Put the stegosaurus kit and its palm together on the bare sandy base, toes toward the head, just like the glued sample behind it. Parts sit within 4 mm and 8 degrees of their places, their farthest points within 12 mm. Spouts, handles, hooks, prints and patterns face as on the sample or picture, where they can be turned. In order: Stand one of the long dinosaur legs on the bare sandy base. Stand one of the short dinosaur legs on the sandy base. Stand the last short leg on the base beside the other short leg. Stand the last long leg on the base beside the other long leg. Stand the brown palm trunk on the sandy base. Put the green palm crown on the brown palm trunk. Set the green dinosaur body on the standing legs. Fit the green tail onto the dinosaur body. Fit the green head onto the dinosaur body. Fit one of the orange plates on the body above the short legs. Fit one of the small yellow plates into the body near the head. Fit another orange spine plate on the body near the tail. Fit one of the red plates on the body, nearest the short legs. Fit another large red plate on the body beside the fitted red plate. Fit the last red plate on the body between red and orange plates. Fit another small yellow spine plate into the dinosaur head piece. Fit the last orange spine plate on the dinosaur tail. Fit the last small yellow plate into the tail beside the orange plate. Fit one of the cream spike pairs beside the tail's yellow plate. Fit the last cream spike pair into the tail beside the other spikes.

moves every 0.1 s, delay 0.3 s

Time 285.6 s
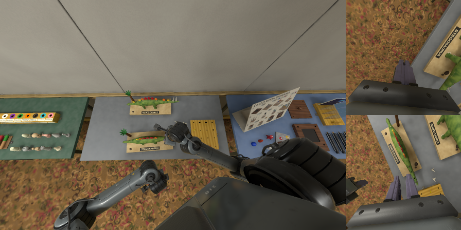C569 R489671279471595506521500598018e581649238 L481706224500600500472500596003e413629201

hold
hold
L499500501
L495500504e495493505
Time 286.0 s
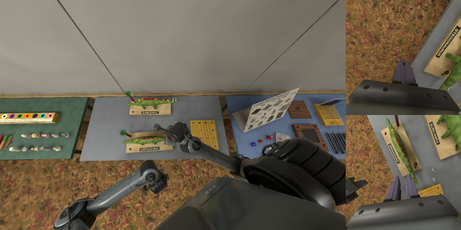C569 R489671279471595506521500598018e581649238 L481706225500600500472500596003e413629201

L489501510500501500500e488485512
L478502519500502500500e481475518
L469502526500503500500e477467520
L464502532500504500500e479470512
R499501500 L463502534500504500500e483478502
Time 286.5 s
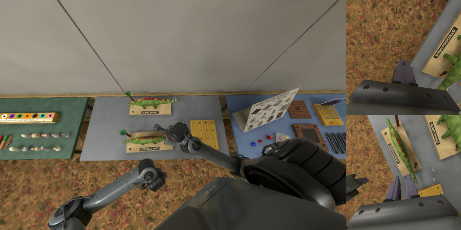C569 R489672280471595506521500598018e580650239 L478708228500600500473500596003e410627204

R497506501500499498500 L463502533500504499500e487483499
R492513502500497496500 L461502533500504500500
R484524505500494494500 L461502535500503500500
R478534507500492491500 L462503534500503500500
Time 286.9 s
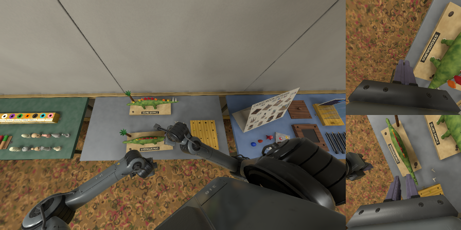C569 R489673280471596506520500598018e580650239 L462709242500600500478500598003e402615209

R474539507500490489500 L462503533501504500500
R474540508500490489500 L461502534501504500500
R477537507499491490500 L461503533500504500500
R481532506499492492500 L463503533500504501500
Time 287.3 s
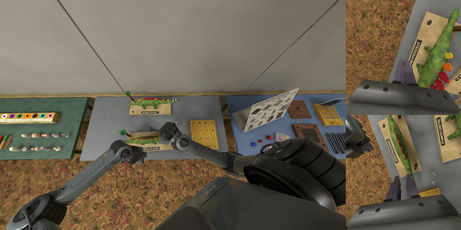C569 R481685283482598503510499599018e572651244 L445711258500600500484500599003e398609211

R485528505499494494500 L465503531500503501500
R490526503500496496500 L468504529501503500500
R493524502500498498500 L474506524
R496523501500499499500 L480508517500502500500
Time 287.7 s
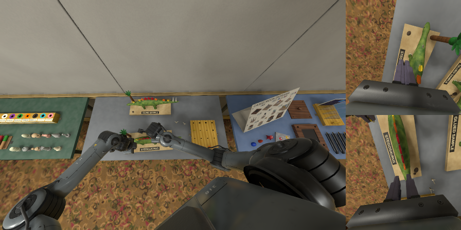C569 R471701286496600501497499600018e558651250 L428712272500600500490500600003e399606215

R499520500500499499500 L488511511
R500515500 L493512506
R500510500 L498512502
R500506500 L500510500
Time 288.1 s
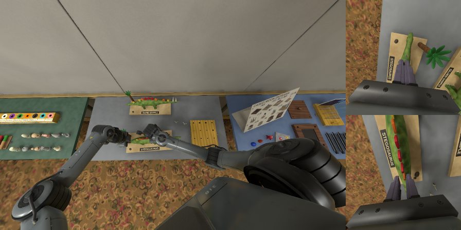C569 R469711286500600500493500600018e551650251 L418715282500600500493500600003e402605221

R500503500 L500507500
L500504500
L500502500
hold
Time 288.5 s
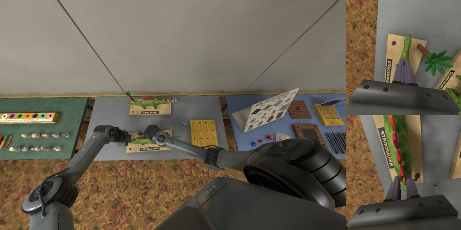C569 R469715286501600500493500600018e550650251 L417720283500600500494500600003e405608223

hold
hold
hold
hold
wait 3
